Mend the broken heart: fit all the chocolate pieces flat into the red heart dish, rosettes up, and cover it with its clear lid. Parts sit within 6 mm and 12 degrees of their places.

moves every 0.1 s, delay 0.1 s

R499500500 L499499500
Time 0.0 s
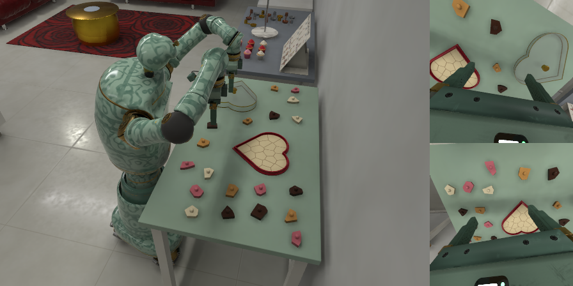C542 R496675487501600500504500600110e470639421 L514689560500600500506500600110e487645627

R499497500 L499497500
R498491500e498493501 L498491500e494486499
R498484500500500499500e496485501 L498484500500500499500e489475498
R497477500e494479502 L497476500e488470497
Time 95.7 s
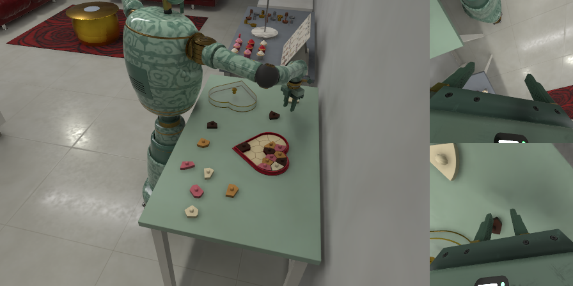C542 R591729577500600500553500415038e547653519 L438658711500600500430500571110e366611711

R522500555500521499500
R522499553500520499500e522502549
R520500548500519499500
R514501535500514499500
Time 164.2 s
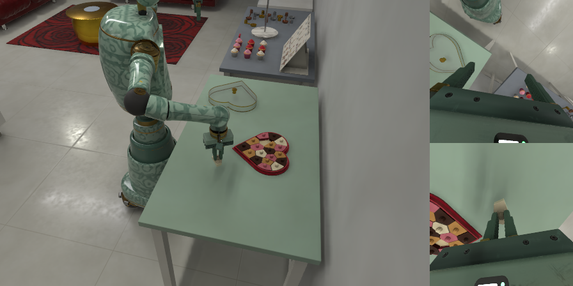C542 R503725480500600500406500467013e434650467 L471658689500600500484500599110e412610731

R536499526500466499500
R536499527500466499500
R536500527500466500500e538505513
R536500527500466500500
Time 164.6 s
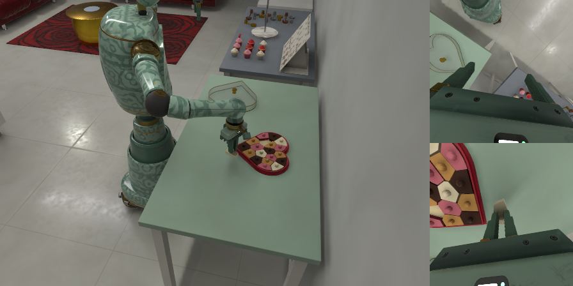C542 R518725492500600500434500425013e451654471 L471658689500600500484500599110e412610731

R536498526500466499500
R535499526500466499500
R535499527500466499500
R536500527500466499500
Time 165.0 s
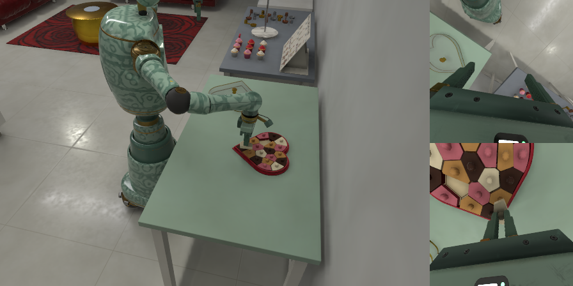C542 R534725504499600500479500402013e467655479 L471658689500600500484500599110e412610731

R536500526500467500500
R534499525500468500500
R531500523500470499500
R522507517500478499500
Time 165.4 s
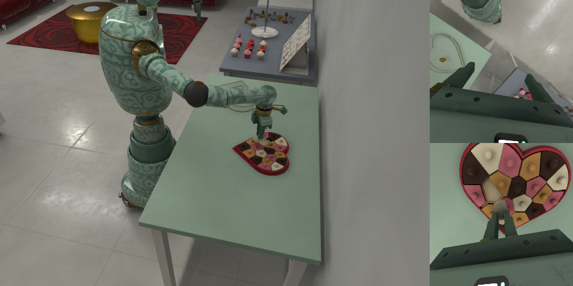C542 R549725515499600500528500404013e482656491 L471658689500600500484500599110e412610731

R513514510500487499500
R506511504500494499500
hold
hold
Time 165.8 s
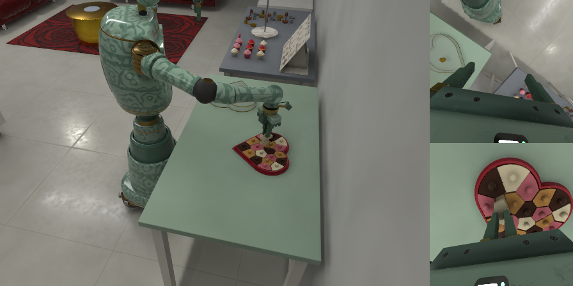C542 R556729521500600500550500413013e488658499 L471658689500600500484500599110e412610731

hold
hold
R499504499
R499509499
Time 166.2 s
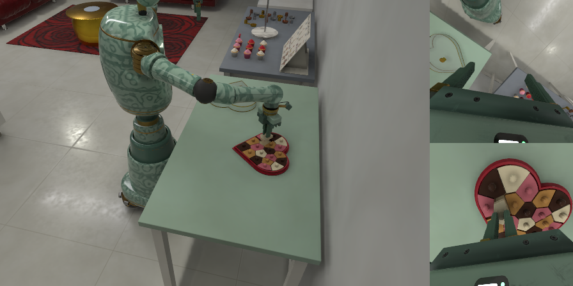C542 R556729521500600500550500413013e488658499 L471658689500600500484500599110e412610731

R499512499
R499512500
R499512500
R500511500
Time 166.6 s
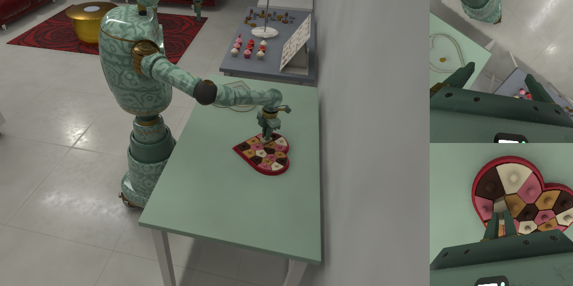C542 R555734521500600500550500413013e488661500 L471658689500600500484500599110e412611731

R500507500
R500503500500500500511
hold
hold
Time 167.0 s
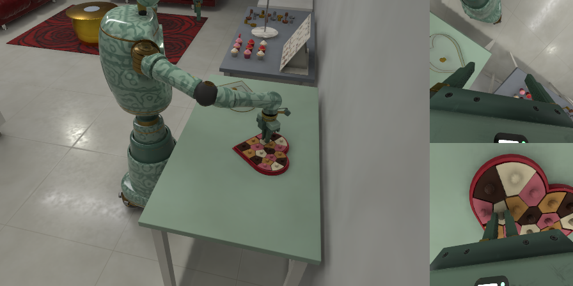C542 R556737521500600500550500413024e488662501 L471658689500600500484500599110e412610731

hold
R499498500
R499489500
R499478501
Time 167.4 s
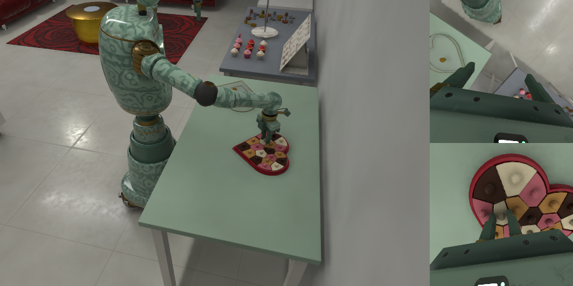C542 R556737521500600500550500413024e488662501 L471658689500600500484500599110e412611731

R497470507500501500500
R494467516500503500528
R489477532500506500500
R485490546500509501500
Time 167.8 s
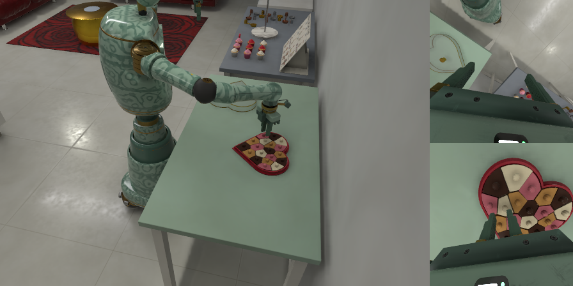C542 R554726524501600500548500412035e487657498 L471658689500600500484500599110e412610731

R482497556500510501500
R481498559500511500500
R479499560501511500500
R479499560501511500500
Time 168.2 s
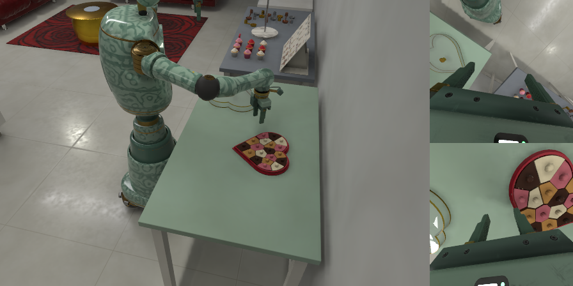C542 R547723546500600499535499406052e490656502 L471658689500600500484500599110e412610731

R480499560500512500500
R480499560500512501500
R480498559500511500500
R480498559501511500500
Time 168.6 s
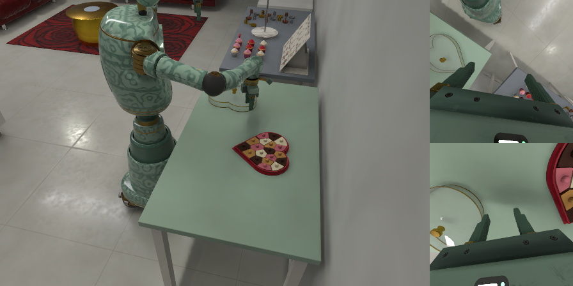C542 R538722572500600499518499402052e496658513 L471658689500600500484500599110e412610731

R480498559501511500500
R480499559500511500500
R481499557500511500500
R482498552500510500500
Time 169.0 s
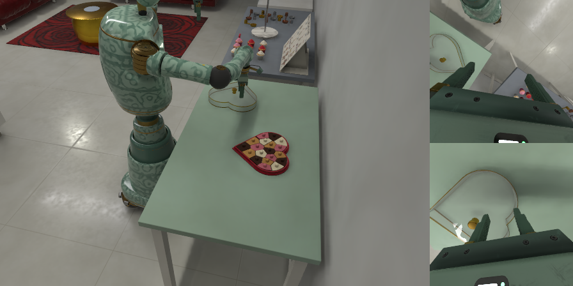C542 R529722597500600500501500400052e501661530 L471658689500600500484500599110e412610731

R487498537500507499500
R492499523501504499500
R496500510
hold
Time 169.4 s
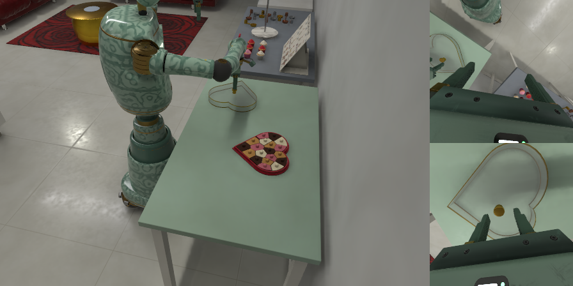C542 R523721614500600500490500401052e502662545 L471658689500600500484500599110e412610731

hold
hold
R500507499
R499515499
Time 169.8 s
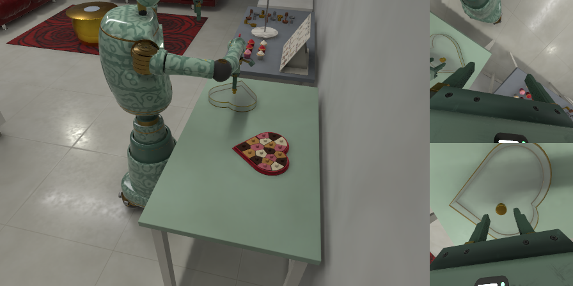C542 R522722615500600500490500401052e502662545 L471658689500600500484500599110e412610731

R499520499
R500520500
R500515500500500500500
R499509500500500500460
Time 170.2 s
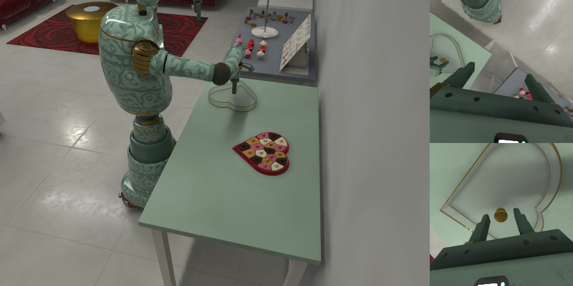C542 R522730615500600500490500401052e502667545 L471658689500600500484500599110e412611731

R499504500500500500460
R500501500500500500462
hold
R500499499
R500493499
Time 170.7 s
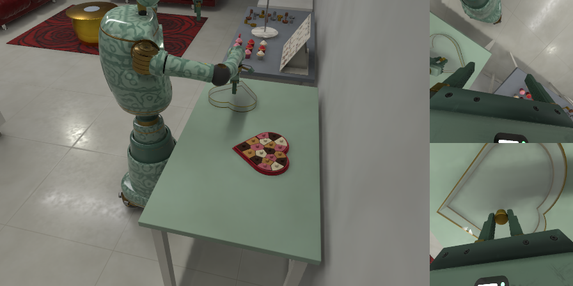C542 R522732615500600500490500401026e501668546 L471658689500600500484500599110e412610731

R500484500
R499476501
R499473499
R501477494500497500500
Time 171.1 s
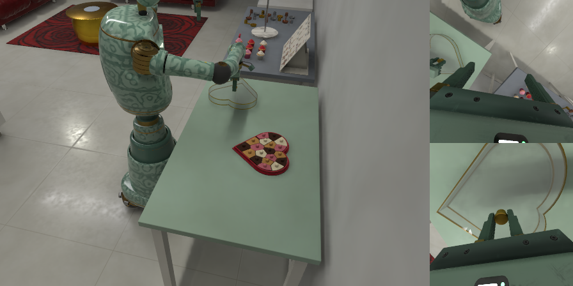C542 R522726615500600500489500401026e502665545 L471658689500600500484500599110e412611731

R504483487500494500500
R507491474500488500500
R509497462500483501500
R511499455500479501500
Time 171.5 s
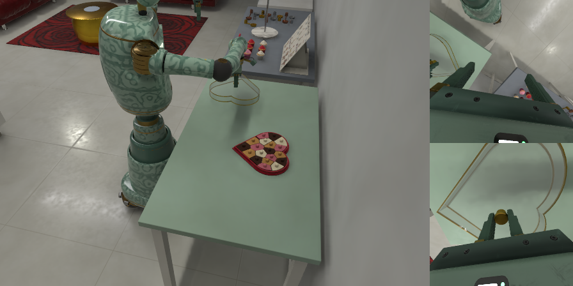C542 R524719609500600500500500400026e503659539 L471658689500600500484500599110e412611731

R512499452500478500500
R512499451500478500500
R512499451500478501500
R512499451499478501500
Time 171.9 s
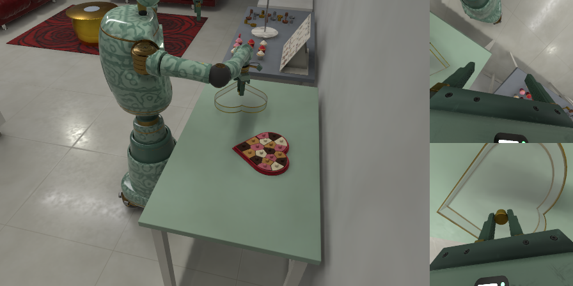C542 R530719589500600501532500405026e500656522 L471658689500600500484500599110e412611731

R512499451499478500500
R512499452500477500500
R512499452500477500500
R512499452500478500500
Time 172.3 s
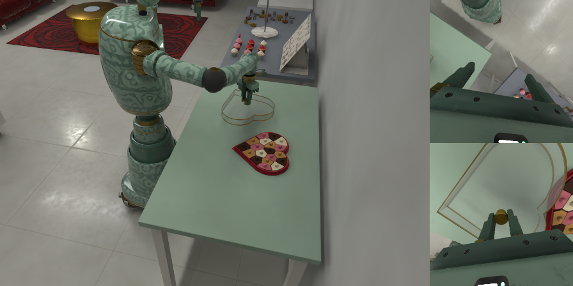C542 R535719568500600500562500422026e494653509 L471658689500600500484500599110e412611731

R512499451500478500500
R512499451500477500500
R512499452500478500500
R512499452500478500500
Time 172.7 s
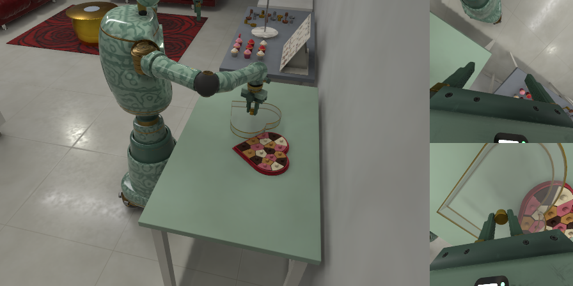C542 R541719547500600500585500447026e488651499 L471658689500600500484500599110e412611731

R513499451499477500500
R513499451499477500500
R512499452500478500500
R511499454500479499500
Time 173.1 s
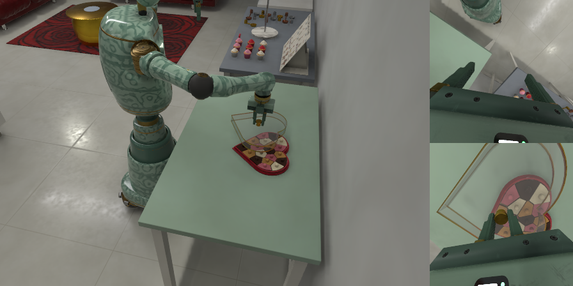C542 R547719526499600500598501479026e484650493 L471658689500600500484500599110e412611731

R510499458500480499500
R508502469499485500500
R505506482499491500500
R502505492
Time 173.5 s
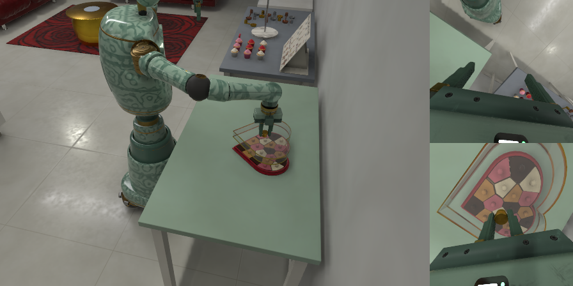C542 R552719508500600501600500507026e483650492 L471658689500600500484500599110e412611731

hold
hold
hold
hold
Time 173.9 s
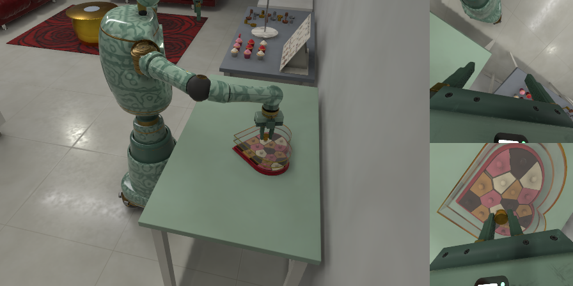C542 R552721506500600500600500510026e483651492 L471658689500600500484500599110e412611731

hold
hold
R499498501
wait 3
R500503499500499499500
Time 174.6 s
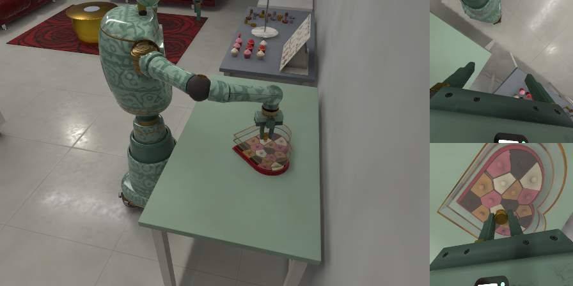C542 R552721507500600500600500510026e483651492 L471658689500600500484500599110e412610731

R499508499501499498500
R499511500
R499513500
R500512500
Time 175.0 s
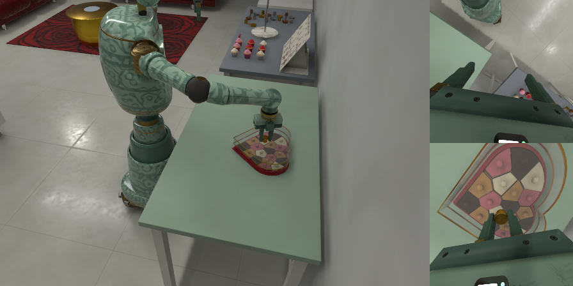C542 R552724506502600501599498511026e482652491 L471658689500600500484500599110e412611731

R500510500
R500508500
R499507500
R499506500
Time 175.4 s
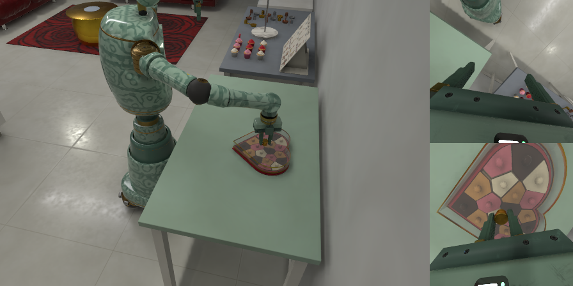C542 R552729506501600501599498511026e483654492 L471658689500600500484500599110e412611731

R500504500500500500525
R500502500
hold
hold
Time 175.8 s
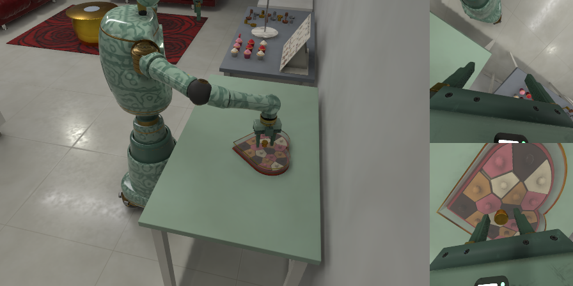C542 R552731507501600501599499511051e483655493 L471658689500600500484500599110e412610731

R499497500
R499485500
R499472500
R495461502
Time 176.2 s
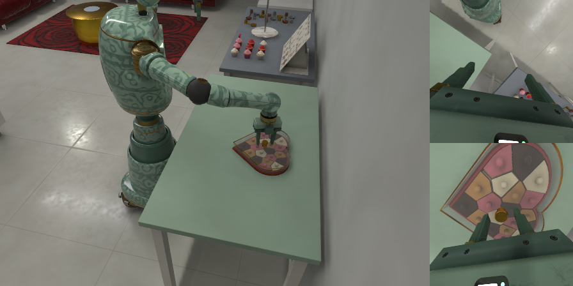C542 R552727506502600501599498511051e483654492 L471658689500600500484500599110e412611731

R488456504
R478454507
R469456510
R467463511
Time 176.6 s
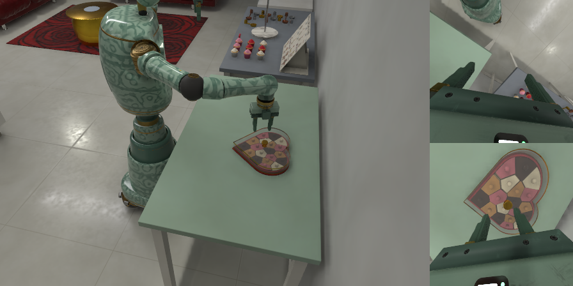C542 R546708509502600501599498511051e477646486 L471658689500600500484500599110e412610731

R470472510
R482485506
R493495502
hold
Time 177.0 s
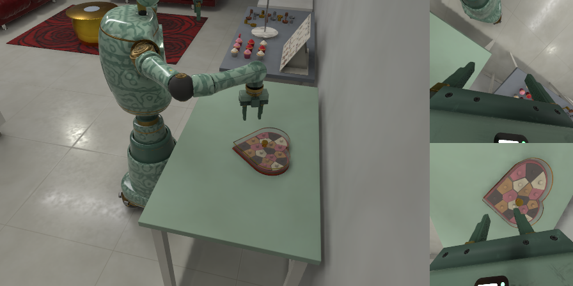C542 R536698511503600500599497511051e469643480 L471658689500600500484500599110e412610731

hold
hold
hold
hold
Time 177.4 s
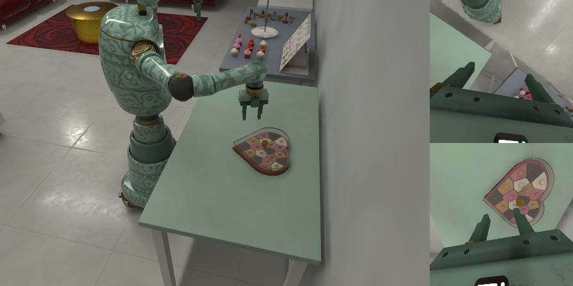C542 R536698511502600500599498511051e469643480 L471658689500600500484500599110e412610731

R500500500
hold
hold
hold
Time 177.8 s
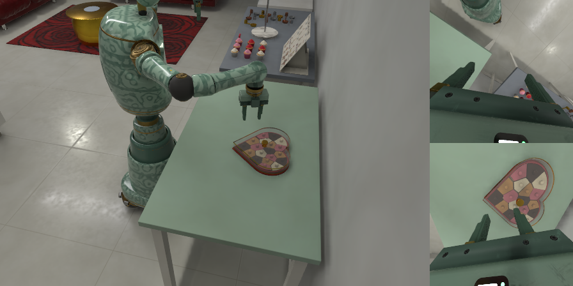C542 R536698511502600500599498511051e469643480 L471658689500600500484500599110e412611731

done
